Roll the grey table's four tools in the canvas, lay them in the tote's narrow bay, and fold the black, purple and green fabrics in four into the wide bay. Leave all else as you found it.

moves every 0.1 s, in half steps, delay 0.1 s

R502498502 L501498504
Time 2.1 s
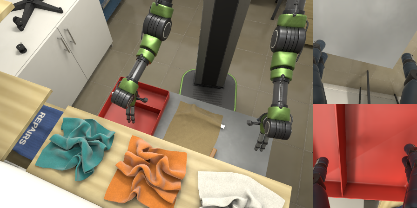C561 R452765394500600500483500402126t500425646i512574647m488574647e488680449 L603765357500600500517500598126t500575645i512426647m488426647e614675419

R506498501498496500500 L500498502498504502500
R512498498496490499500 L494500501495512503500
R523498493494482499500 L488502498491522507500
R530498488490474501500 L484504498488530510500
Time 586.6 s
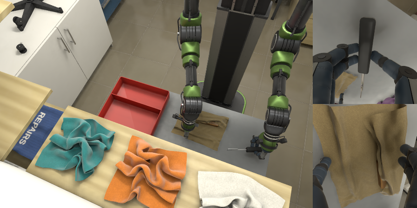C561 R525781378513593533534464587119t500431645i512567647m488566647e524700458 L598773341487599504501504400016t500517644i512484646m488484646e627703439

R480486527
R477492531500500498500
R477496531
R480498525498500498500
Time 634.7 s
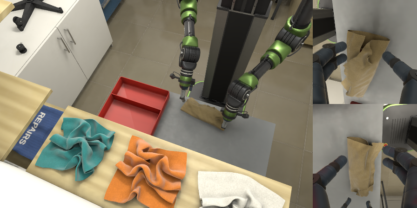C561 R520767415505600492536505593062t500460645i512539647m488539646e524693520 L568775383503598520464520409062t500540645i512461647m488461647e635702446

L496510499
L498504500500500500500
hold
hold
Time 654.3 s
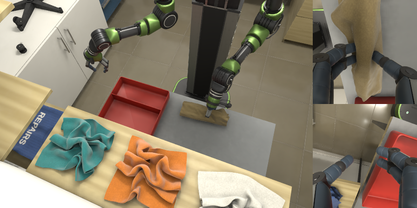C561 R403751448500600500600500502039t500471645i512528646m488528646e495703492 L551775392500600500454500411022t500519644i512479646m488480646e614699471

hold
hold
hold
hold
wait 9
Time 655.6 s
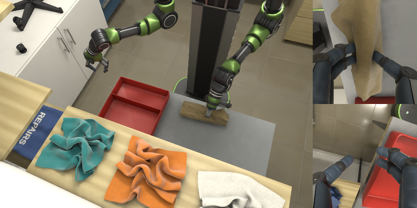C561 R403751448500600500600500502039t500471645i512528646m488528646e495703492 L551775392500600500454500411022t500519644i512479646m488480646e614699471

hold
hold
hold
hold
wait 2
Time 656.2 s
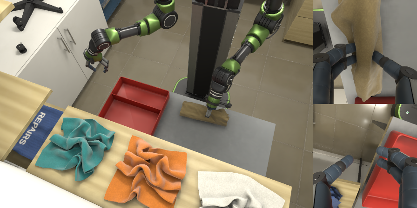C561 R403751448500600500600500502039t500471645i512528646m488528646e495703492 L551775392500600500454500411022t500519644i512479646m488480646e614699471

hold
hold
hold
hold
hold
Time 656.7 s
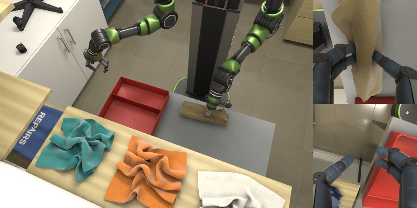C561 R403751448500600500600500502039t500471645i512528646m488528646e495703492 L551775392500600500454500411022t500519644i512479646m488480646e614699471

hold
hold
hold
hold
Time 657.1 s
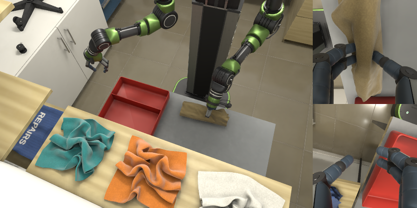C561 R403751448500600500600500502039t500471645i512528646m488528646e495703492 L551775392500600500454500411022t500519644i512479646m488480646e614699471

hold
hold
hold
hold
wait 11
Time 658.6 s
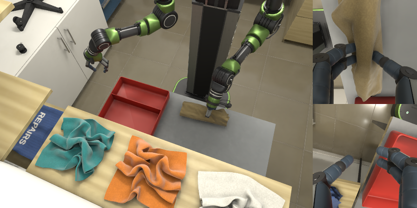C561 R403751448500600500600500502039t500471645i512528646m488528646e495703492 L551775392500600500454500411022t500519644i512479646m488480646e614699471

hold
hold
hold
hold
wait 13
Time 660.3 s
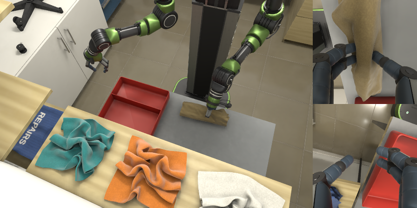C561 R403751448500600500600500502039t500471645i512528646m488528646e495703492 L551775392500600500454500411022t500519644i512479646m488480646e614699471

hold
hold
hold
hold
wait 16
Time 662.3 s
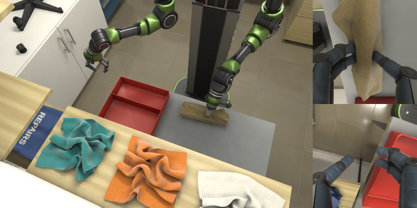C561 R403751448500600500600500502039t500471645i512528646m488528646e495703492 L551775392500600500454500411022t500519644i512479646m488480646e614699471

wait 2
L502482502
L500464502
L500442500
L498426500500498500500
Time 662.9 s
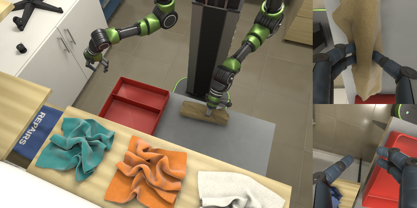C561 R403751448500600500600500502039t500471645i512528646m488528646e495703492 L550771392499600500454500411022t500519644i512479646m488480646e615698472

L492420503
L481422507
L464434513500498498500
L445450516
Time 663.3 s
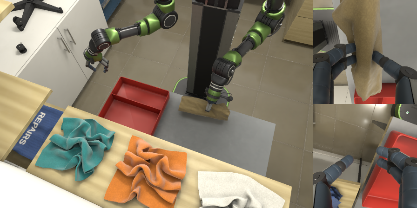C561 R403751448500600500600500502039t500471645i512528646m488528646e495703492 L548758393500600500454500411022t500519644i512480646m488480646e616698472

L432468520500498500500
L425484525
L425494527502496500500
L423496527
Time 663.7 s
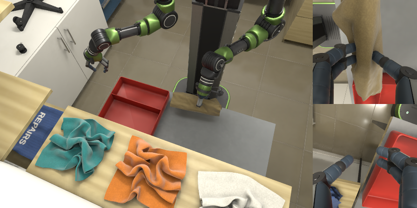C561 R403751448500600500600500502039t500471645i512528646m488528646e495703492 L536753397500600500455500410022t500519644i512480646m488480646e614700465

L423496527
L423496527500498500500
L425498527
L423496527500496502500
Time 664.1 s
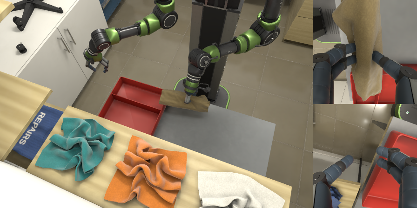C561 R403751448500600500600500502039t500471645i512528646m488528646e495703492 L523753401500600500457500410022t500519644i512480646m488480646e608702457

L423496529
L423496529
L425496527500498500500
L425496527
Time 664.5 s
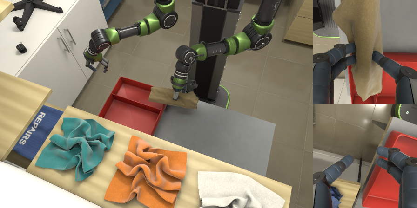C561 R403751448500600500600500502039t500471645i512528646m488528646e495703492 L509753406500600500459500409022t500519644i512479646m488480646e599702452

L423496527500496500500
L423496527
L424496525
L425496527500498500500
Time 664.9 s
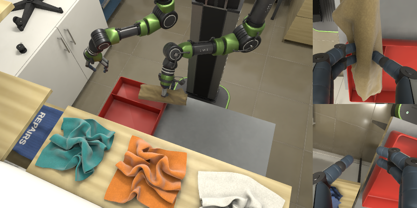C561 R403751448500600500600500502039t500471645i512528646m488528646e495703492 L495752411500600500460500408022t500519644i512479646m488480646e587702449

L425496527500496502500
L425496527
L425496527
L425498527502498500500
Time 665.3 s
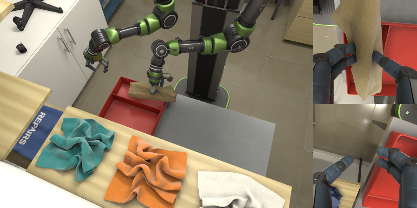C561 R403751448500600500600500502039t500471645i512528646m488528646e495703492 L481752416500600500462500407022t500519644i512480646m488480646e574700447

L425502525
L430510524500496500500
L444530520
L463548515500498502500
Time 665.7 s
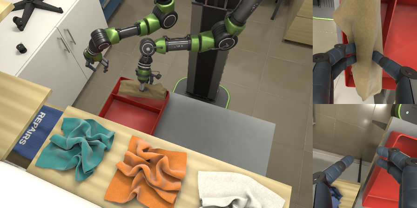C561 R403751448500600500600500502039t500471645i512528646m488528646e495703492 L467754420501600500464500407022t500519644i512480646m488480646e561695447

L482552510
L495542505
L502524502
hold
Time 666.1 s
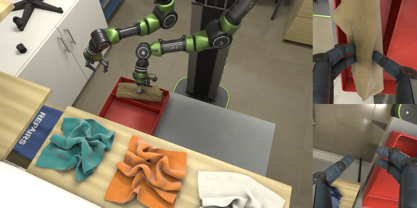C561 R403751448500600500600500502039t500471645i512528646m488528646e495703492 L464763422500600500464500407022t500519644i512480646m488480646e555693447

hold
hold
hold
hold
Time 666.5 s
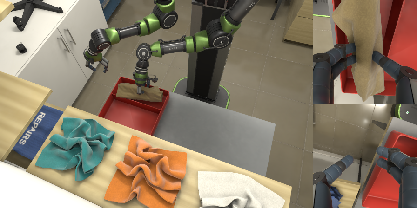C561 R403751448500600500600500502039t500471645i512528646m488528646e495703492 L464764422500600500464500407022t500519644i512479646m488481646e555693447

L502500500
L502506500
L502512500
L502516502
L504518503
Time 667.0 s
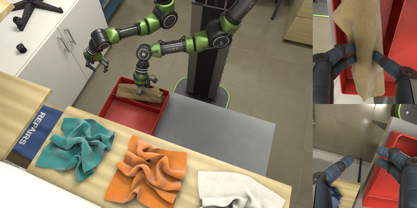C561 R403751448500600500600500502039t500471645i512528646m488528646e495703492 L464765422500600500464500407022t500519644i512479646m488481646e555693447

L504518503
L502518500
L502518500
L502518500
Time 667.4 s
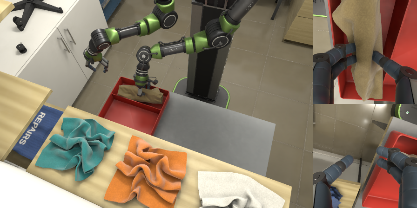C561 R403751448500600500600500502039t500471645i512528646m488528646e495703492 L464769422500600500464500407022t500519644i512479646m488481646e554692447

L504518501
L504518501
L504518503
L502514502
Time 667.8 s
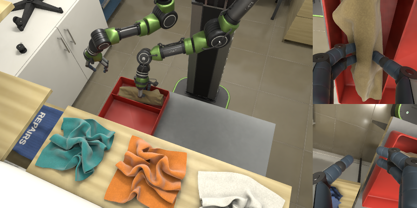C561 R403751448500600500600500502039t500471645i512528646m488528646e495703492 L464772422500600500464500407022t500519644i512479646m488481646e553692447

L502510502
L502504500
hold
L502498500
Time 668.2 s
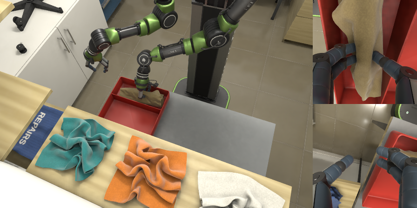C561 R403751448500600500600500502039t500471645i512528646m488528646e495703492 L464775422500600500464500407022t500519644i512479646m488481646e552691447

hold
hold
hold
hold
hold
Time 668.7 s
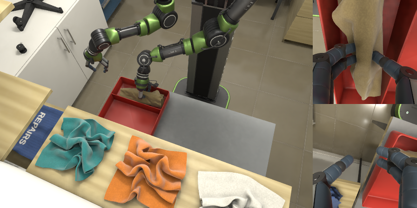C561 R403751448500600500600500502039t500471645i512528646m488528646e495703492 L464775422500600500464500407022t500519644i512479646m488481646e552691447

hold
hold
hold
hold
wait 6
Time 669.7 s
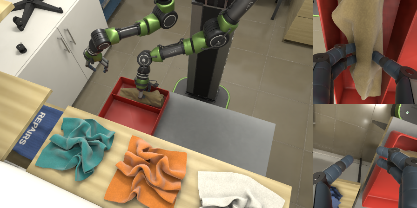C561 R403751448500600500600500502039t500471645i512528646m488528646e495703492 L464775422500600500464500407022t500519644i512479646m488481646e552691447

hold
hold
hold
hold
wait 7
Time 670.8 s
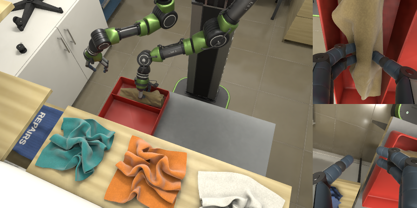C561 R403751448500600500600500502039t500471645i512528646m488528646e495703492 L464775422500600500464500407022t500519644i512479646m488481646e552691447

hold
hold
hold
hold
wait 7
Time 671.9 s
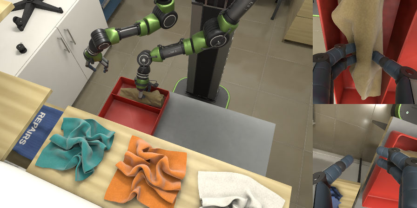C561 R403751448500600500600500502039t500471645i512528646m488528646e495703492 L464775422500600500464500407022t500519644i512479646m488481646e552691447

hold
hold
hold
hold
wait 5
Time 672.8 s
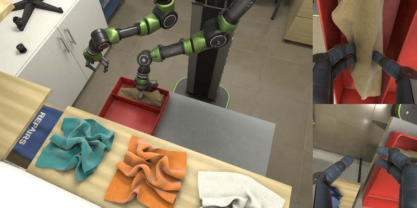C561 R403751448500600500600500502039t500471645i512528646m488528646e495703492 L464775422500600500464500407022t500519644i512479646m488481646e552691447

L502498500
L502500502
L502504502
L502506502
L504508501
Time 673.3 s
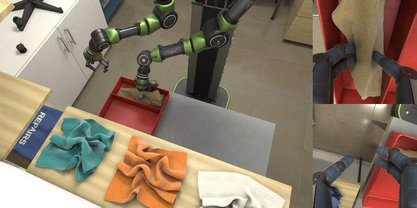C561 R403751448500600500600500502039t500471645i512528646m488528646e495703492 L464776422500600500464500407022t500519644i512479646m488481646e551691447

L504508501
L504508501
L502506502
L504508503
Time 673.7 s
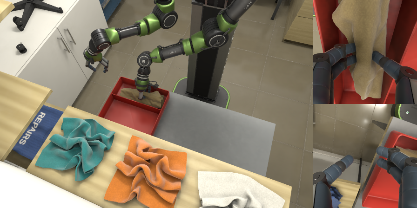C561 R403751448500600500600500502039t500471645i512528646m488528646e495703492 L464778422500600500464500407022t500519644i512479646m488481646e551690446

L502506502
L504506501
hold
L504502501
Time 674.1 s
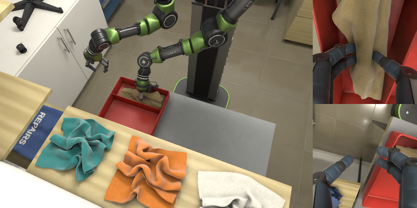C561 R403751448500600500600500502039t500471645i512528646m488528646e495703492 L464779422500600500464500407022t500519644i512479646m488481646e550690446

hold
hold
hold
hold
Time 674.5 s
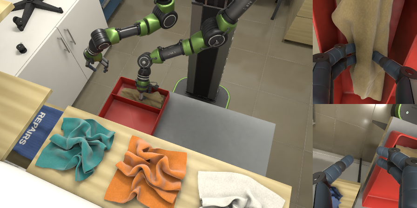C561 R403751448500600500600500502039t500471645i512528646m488528646e495703492 L464779422500600500464500407021t500519644i512479646m488481646e550690446

hold
hold
hold
hold
hold
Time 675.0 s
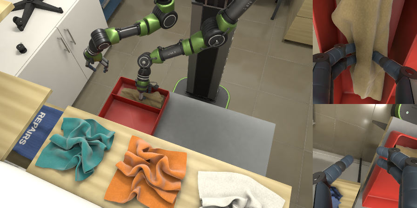C561 R403751448500600500600500502039t500471645i512528646m488528646e495703492 L464779422500600500464500407021t500519644i512479646m488481646e550690446

hold
hold
hold
hold
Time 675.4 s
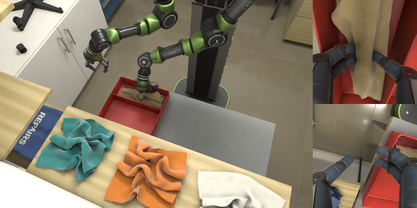C561 R403751448500600500600500502039t500471645i512528646m488528646e495703492 L464779422500600500464500407021t500519644i512479646m488481646e550690446

hold
hold
hold
hold
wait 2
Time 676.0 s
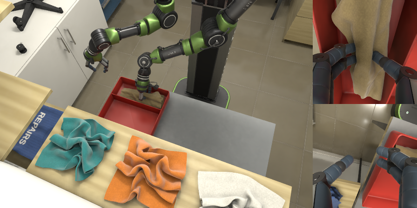C561 R403751448500600500600500502039t500471645i512528646m488528646e495703492 L464779422500600500464500407021t500519644i512479646m488481646e550690446

hold
hold
hold
hold
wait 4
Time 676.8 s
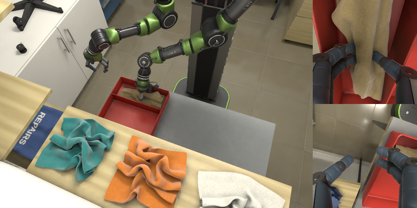C561 R403751448500600500600500502039t500471645i512528646m488528646e495703492 L464779422500600500464500407021t500519644i512479646m488481646e550690446

hold
L502500502
L502502502
L502506500
L502504500t500489496i500511496m500509497
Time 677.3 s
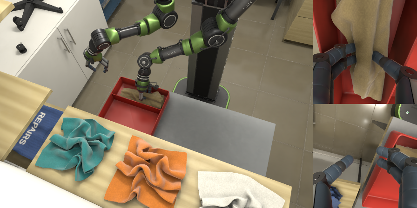C561 R403751448500600500600500502039t500471645i512528646m488528646e495703492 L464780422500600500464500407021t500519644i512479646m488481646e550690446

Lt500499500i500503499m500501500
Lt500505502i500498501m500496501
Lt500506502i500497501m500496501
Lt500506501m500496500
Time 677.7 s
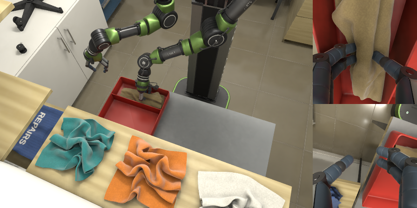C561 R403751448500600500600500502039t500471645i512528646m488528646e495703492 L464780422500600500464500407025t500521645i512479647m488479646e549690446

Lt500503500i500498500m500498500
hold
Lt500502500i500497499m500497500
hold
Li500498500m500498500
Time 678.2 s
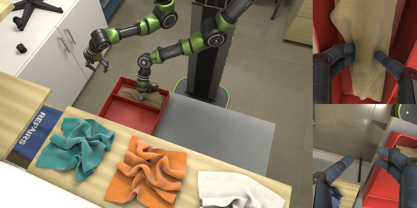C561 R403751448500600500600500502039t500471645i512528646m488528646e495703492 L464780422500600500464500407033t500526645i512476647m488475646e549690446

hold
Lt500503500i500497500m500497500
L502496500
L502494500t500504500i500496500m500496500
L502492500t500504500i500496500m500497500
L504490503t500504500i500496500m500496500
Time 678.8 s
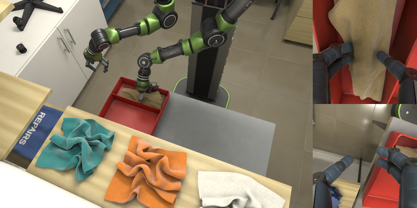C561 R403751448500600500600500502039t500471645i512528646m488528646e495703492 L464780422500600500464500407041t500529646i512472646m488471646e549690446

L504486503t500504500i500496500
L502480502t500503500i500497500m500496500
L502472500
L502464500t500502500i500498500m500497500
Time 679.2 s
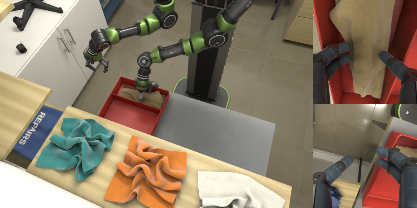C561 R403751448500600500600500502039t500471645i512528646m488528646e495703492 L464778422500600500464500407049t500534646i512467646m488468646e551690447

L504454501t500502500i500498500
L504446501t500503500i500497500m500498500
L504442503t500502500
L502444502t500502500i500497500m500498500
